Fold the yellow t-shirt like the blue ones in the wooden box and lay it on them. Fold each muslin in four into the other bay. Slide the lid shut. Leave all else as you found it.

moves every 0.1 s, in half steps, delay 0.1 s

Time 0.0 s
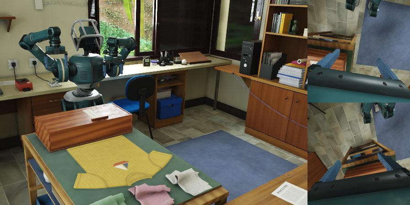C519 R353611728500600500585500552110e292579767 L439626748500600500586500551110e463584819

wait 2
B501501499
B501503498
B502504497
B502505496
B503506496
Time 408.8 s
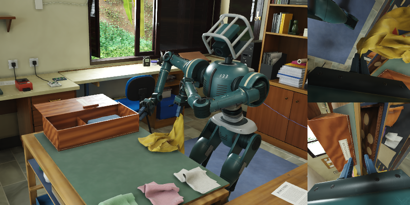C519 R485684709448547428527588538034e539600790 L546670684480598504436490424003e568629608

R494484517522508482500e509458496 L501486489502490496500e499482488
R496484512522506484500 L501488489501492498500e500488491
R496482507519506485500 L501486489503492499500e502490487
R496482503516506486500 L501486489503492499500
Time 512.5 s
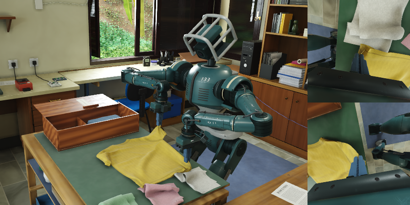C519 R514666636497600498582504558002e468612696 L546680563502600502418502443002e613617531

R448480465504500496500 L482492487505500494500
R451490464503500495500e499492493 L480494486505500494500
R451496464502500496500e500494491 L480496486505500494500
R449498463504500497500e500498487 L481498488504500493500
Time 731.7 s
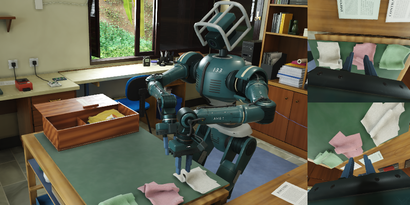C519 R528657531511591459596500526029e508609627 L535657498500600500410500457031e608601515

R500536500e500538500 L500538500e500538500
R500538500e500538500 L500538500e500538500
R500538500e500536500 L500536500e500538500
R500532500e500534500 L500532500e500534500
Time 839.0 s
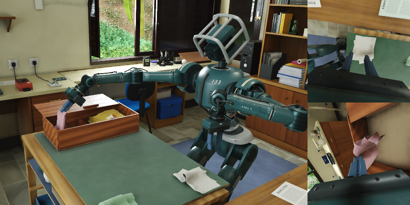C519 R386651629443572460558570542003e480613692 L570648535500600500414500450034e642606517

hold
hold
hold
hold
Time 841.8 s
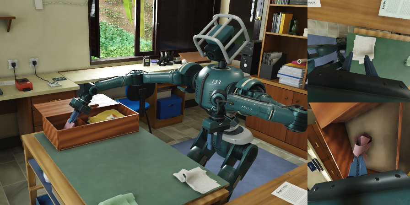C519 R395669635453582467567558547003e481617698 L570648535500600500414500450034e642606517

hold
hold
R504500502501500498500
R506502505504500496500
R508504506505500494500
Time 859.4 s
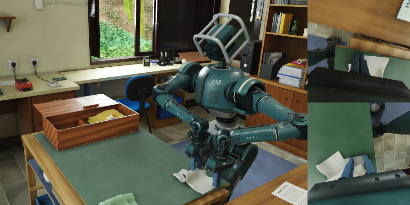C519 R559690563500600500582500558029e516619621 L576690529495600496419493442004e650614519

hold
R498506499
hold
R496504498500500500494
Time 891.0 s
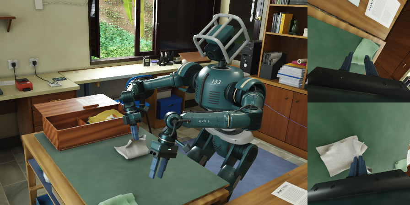C519 R487671595524591467553459426003e482628686 L509658492474593473434463434035e598607518

R477514529488500492500
R478518529488500492500
R479520528490500493500
R479522528492500494500
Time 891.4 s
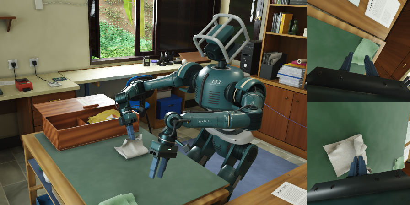C519 R482675602530586458550449430003e484632698 L509658492474593473434462434035e598607518

R482524527492500494500
R482526527492500494500
R484526523492500494500
R486524520493500496500
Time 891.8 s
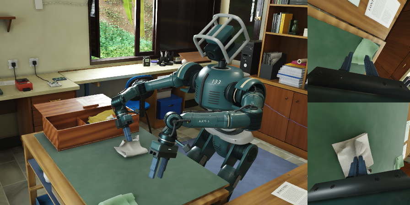C519 R478680608534582453547442433003e486635704 L509658492474593473434462434035e598607518

R489520512495500497500
R493514510
R496508504498500499500
hold
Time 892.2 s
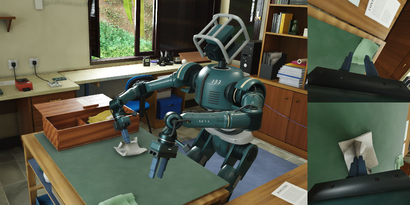C519 R476683610535580451547440435003e487636705 L509658492474593473434462434035e598607518

hold
hold
R499500502500500500510
R498500504500502500513
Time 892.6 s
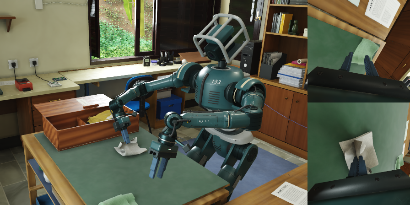C519 R476683610535580451547440435005e487636705 L509658492474593473434462434035e598607518

R497500505502502501500
R496502507504500502509
R494504508505500503500
R494504508507500504505
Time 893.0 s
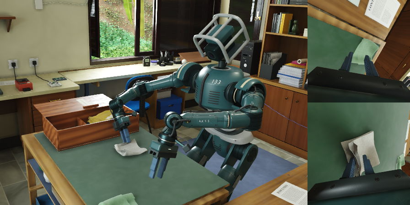C519 R476684611534581452547442434025e487636706 L509658492474593473434462434035e598607518

R496502507507500504500
R498502504
R499502502501500503500
hold
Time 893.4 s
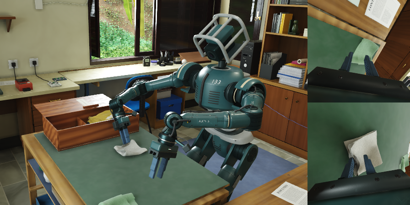C519 R475684613532584455548445432030e487635706 L509658492474593473434462434035e598607518

R500500500
hold
hold
R496500503505500503500
R495502506511500505500
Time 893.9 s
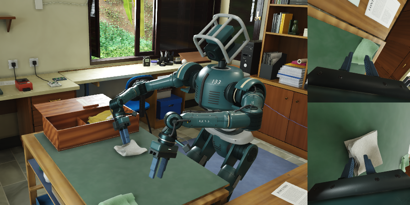C519 R475684613531584456548446431030e487635706 L509658492474593473434462434035e598607518

R493504510515500510500
R490504515520500514500
R487500518523500516500
R485498521527500518503e488474483
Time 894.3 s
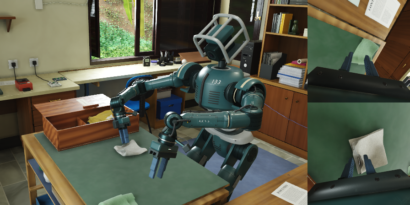C519 R473685615524591467553459425030e486633704 L509658492474593473434462434035e598607518

R486492520527500518500
R490484515525500517500
R498472504520500514500
R504458493515500510503
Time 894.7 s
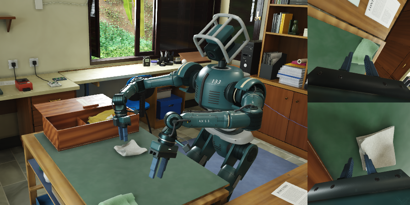C519 R470682619510598486557483419033e483627699 L509658492474593473434462434035e598607518

R508454484512500508500
R512456481508500506500
R513472479509500505500
R513486478509500505500
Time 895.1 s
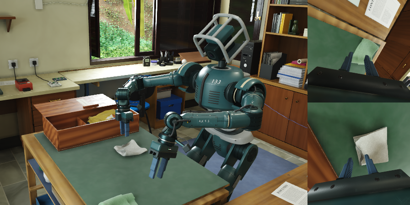C519 R472673615505600493557492418036e481624692 L509658492474593473434462434035e598607518

R516494472506500505500
R518496469506500505504
R522498466507500504500
R525498463507500504505
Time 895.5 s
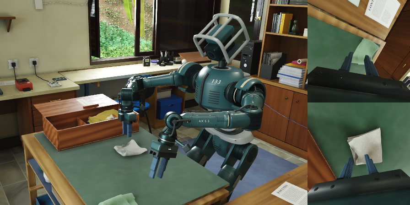C519 R476672609502600499557498418040e481623684 L509658492474593473434462434035e598607518

R526498462504500504500
R528498458503500504500
R528500458504500502500e505492455
R526500462504500502500
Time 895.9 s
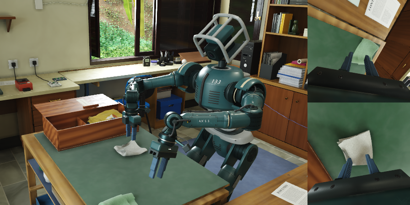C519 R482672600499600502557502418041e482622673 L509658492474593473434462434035e598607518

R521500468
R516500477
R508500488
hold
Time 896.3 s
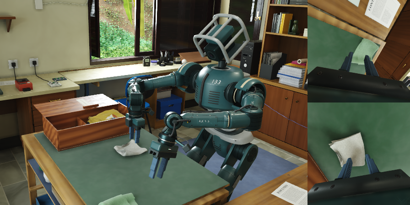C519 R485672595498600503557503418041e483622668 L509658492474593473434462434035e598607518

hold
R500508500
R502518501
R502528501
R503534499
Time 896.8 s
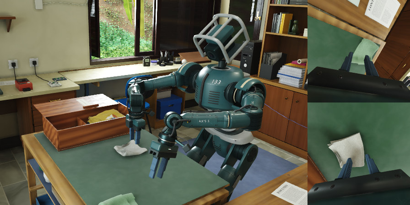C519 R486673595499600503557503418041e483623668 L509658492474593473434462434035e598607518

R504540500501498503500
R506544501501498503497
R506542501
R504538502
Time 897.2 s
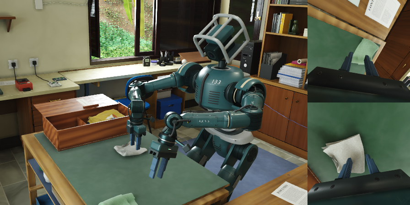C519 R487683595497600503558504419038e484628668 L509658492474593473434462434035e598607518

R502528501
R502520501
R502512501
hold
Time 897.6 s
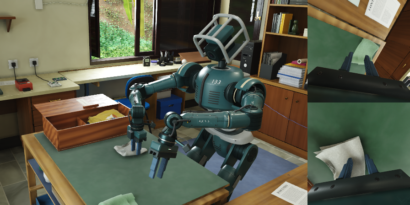C519 R487689595497600503558504419038e485631668 L509658492474593473434462434035e598607518

R500500500
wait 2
R500500500
R500502500
R500504500
R500504500
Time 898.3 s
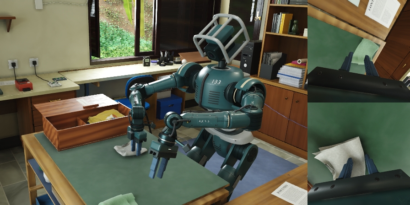C519 R487689595497600503558504419038e485631668 L509658492474593473434462434035e598607518

R500504500
R500504500500500500493
R499504502
R498504504502500501490
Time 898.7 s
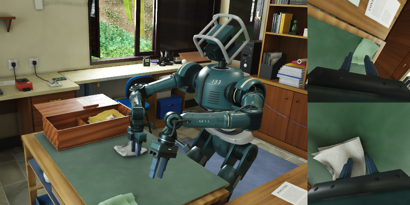C519 R487690595497600503558504419031e485631668 L509658492474593473434462434035e598607518

R497504505
R497504505502500501496
R497504505502500501500
R496504504502500501494
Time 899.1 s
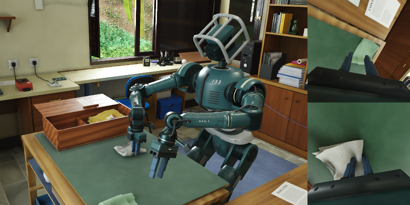C519 R487690596497600504558505419021e485631668 L509658492474593473434462434035e598607518

R496504504504500502500
R497504505504500502495
R497502505
R496502504502500501496
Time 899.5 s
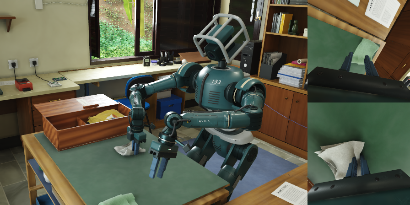C519 R486690597495600506558508419011e485631668 L509658492474593473434462434035e598607518

R496502504504500502500
R496502504504502502495
R497502505503502504495
R497502505503500504495
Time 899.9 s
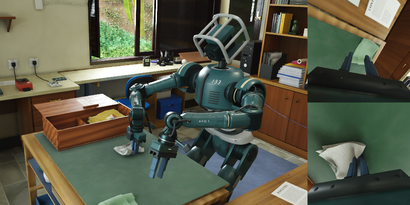C519 R486690597495600508558510419009e485630668 L509658492474593473434462434035e598607518

R496502504504500502495
hold
hold
hold
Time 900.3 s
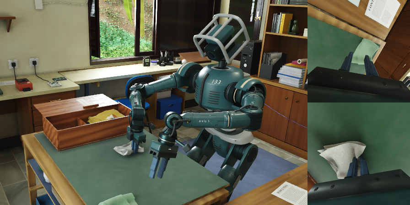C519 R485690598493599509557511419009e485630667 L509658492474593473434462434035e598607518

hold
R499500502500500500500
R499496502498500499500
R499492502496500498500
R499488502496500498500
R497488501
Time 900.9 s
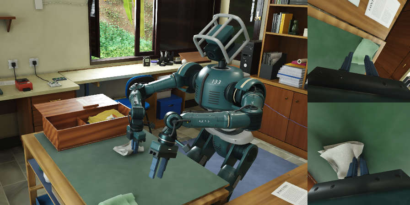C519 R485688598494600507558509419009e484630669 L509658492474593473434462434035e598607518

R497488501498500499500
R499488502
R499488502498500499500
R499490502
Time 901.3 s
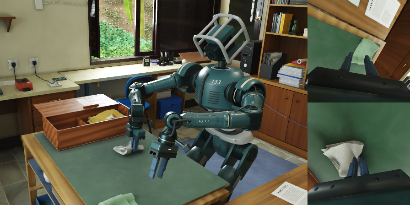C519 R485686598495600506558508419009e484629670 L509658492474593473434462434035e598607518

R499490502498500499500
R499488502
R498488504
R498490504499500497500
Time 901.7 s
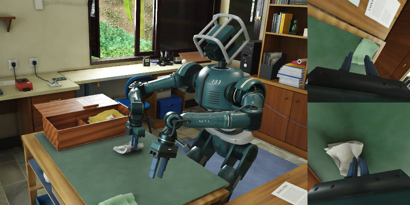C519 R485684599495600505558507419009e483628671 L509658492474593473434462434035e598607518

R497490501
R497488501
R498488504
R498490504
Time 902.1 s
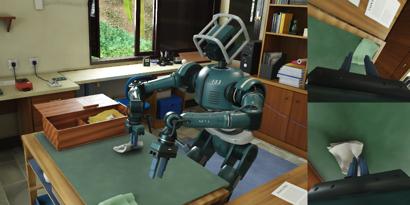C519 R484681600497600505558506419009e483627672 L509658492474593473434463434035e598607518

R496490503
R496490503
R497490505498502499500
R498492504
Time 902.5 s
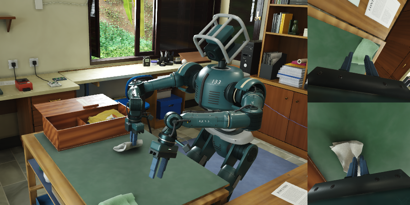C519 R483679600497600505558506419009e483626672 L509658492474593473434463434035e598607518

R499496502500500500500
hold
hold
hold
R496488504
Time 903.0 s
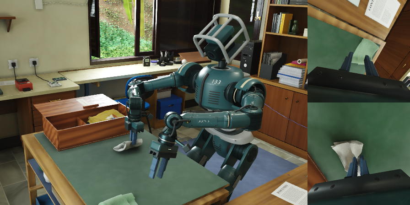C519 R483678601497600504558505418009e483626673 L509658492474593473434462434035e598607518

R490476511
R485462517
R480450521
R475438523
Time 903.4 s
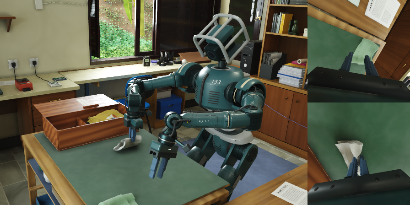C519 R481672603497600504558505419009e481623676 L509658492474593473434462434035e598607518

R474434520500498500500
R470428516502490501500e495460506
R466426510505482503500e496442500
R463428506506476505500e496436494
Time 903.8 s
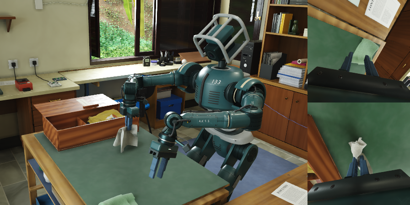C519 R476659607496600504560506420009e480617678 L509658492474593473434462434035e598607518

R462432505508472506500e501438494
R458440508507472508500e503440495
R455450509507472508500e504454500
R453454512506472510500
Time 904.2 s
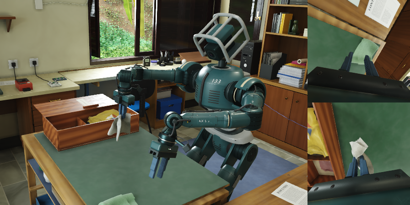C519 R466644609490599508576513436003e481601677 L509658492474593473434463434035e598607518

R453456514507470513500
R450460515509468513500
R447464516508468515500
R447472516508468515490
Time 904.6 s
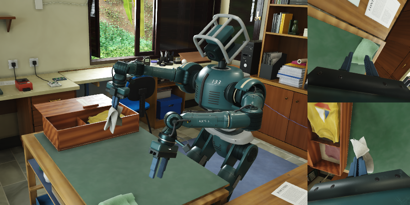C519 R455635611480597510587522456003e481597678 L509658492474593473434462434035e598607518

R444478517507468517500
R442486518505468516500
R442492518503468517500
R439496519503466517500
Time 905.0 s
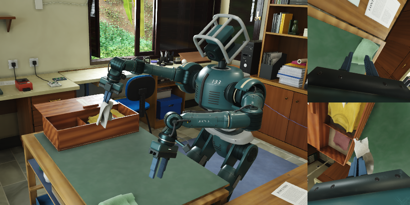C519 R443631615467594508592534479003e481596682 L509658492474593473434462434035e598607518

R436500519503466517500
R436502519503468517500
R434502520500468518500
R431500521500466518500
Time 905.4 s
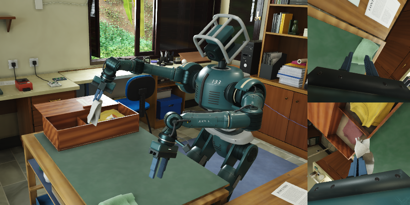C519 R431631619456590500590544499003e481597687 L509658492474593473434462434035e598607518

R431500521498466517500
R432502519496468516500
R432502519496470516500
R432502519496472516500
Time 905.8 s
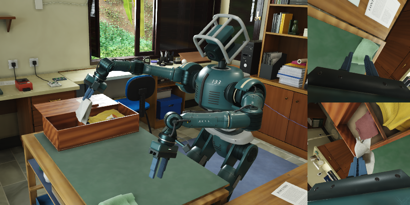C519 R415631624447583485580555522003e481601696 L509658492474593473434462434035e598607518

R433504518495474515500
R430512519495474513500
R427522517495474513500
R427532515494476512500
